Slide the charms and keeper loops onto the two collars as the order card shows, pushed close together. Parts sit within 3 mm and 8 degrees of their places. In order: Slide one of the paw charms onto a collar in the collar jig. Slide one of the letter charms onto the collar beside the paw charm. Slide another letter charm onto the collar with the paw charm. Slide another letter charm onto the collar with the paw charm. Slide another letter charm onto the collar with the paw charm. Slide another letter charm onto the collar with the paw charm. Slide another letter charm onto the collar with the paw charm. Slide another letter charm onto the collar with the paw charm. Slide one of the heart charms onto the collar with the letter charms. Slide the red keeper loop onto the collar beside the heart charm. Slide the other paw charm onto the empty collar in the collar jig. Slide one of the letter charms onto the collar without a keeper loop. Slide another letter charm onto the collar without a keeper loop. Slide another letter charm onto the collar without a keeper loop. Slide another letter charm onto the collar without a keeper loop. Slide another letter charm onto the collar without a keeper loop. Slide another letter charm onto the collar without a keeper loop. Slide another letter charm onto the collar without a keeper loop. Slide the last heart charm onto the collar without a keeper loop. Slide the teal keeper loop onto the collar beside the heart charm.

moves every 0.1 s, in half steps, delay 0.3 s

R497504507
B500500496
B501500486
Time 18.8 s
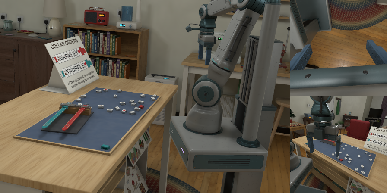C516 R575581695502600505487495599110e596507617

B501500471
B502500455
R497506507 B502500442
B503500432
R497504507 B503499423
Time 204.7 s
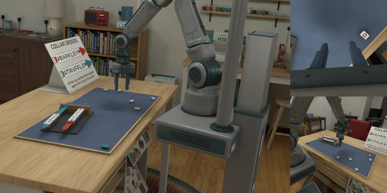C516 R481620687500600499596501529042e531499664

R581504609500596500500e543492509
R580504608502596499500e535494512
R579514606500594497500e529502521
R575530601502588499500
R561556584500570500500
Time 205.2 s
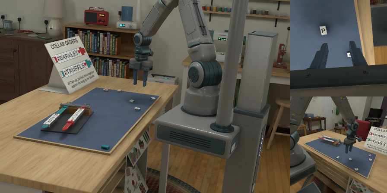C516 R502620714499600500585500447042e537499669

R546574566502552499500
R526584540502530499500
R510576522502514499500
R501548509
hold
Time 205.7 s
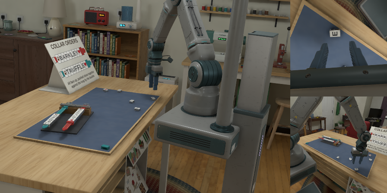C516 R519631735500600500537500407042e537507682

R498504501500500500500
hold
hold
hold
hold
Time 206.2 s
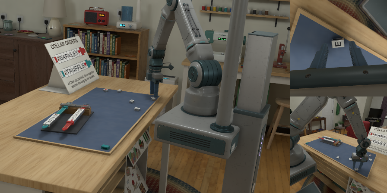C516 R520639736500600500534500406042e535513688

R498502504
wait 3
R500514503
R500526503
R498532501
R497532502
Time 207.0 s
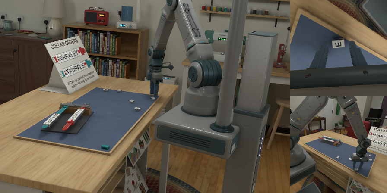C516 R520639736500600500534500406042e535514688

R497524502
R497518502
hold
R498506501
hold
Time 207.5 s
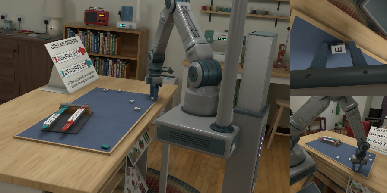C516 R520645736500600500534500406042e533517691

R498506501500500500478
hold
hold
hold
hold
hold
